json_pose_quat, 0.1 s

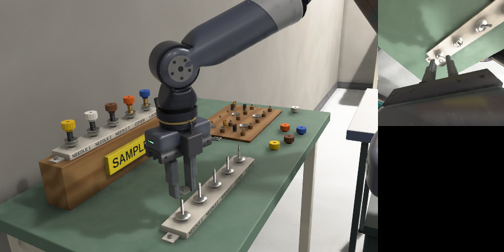R 446 446 79, 0 -1 -100, -33 -94 1, 26. Base. Camera 123 930 410, 50 -80 -35, -86 -51 -5
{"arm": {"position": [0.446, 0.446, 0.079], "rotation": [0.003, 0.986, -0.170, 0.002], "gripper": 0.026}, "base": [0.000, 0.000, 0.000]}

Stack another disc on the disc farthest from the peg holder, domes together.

{"arm": {"position": [0.445, 0.454, 0.074], "rotation": [0.001, 0.986, -0.169, 0.002], "gripper": 0.018}}
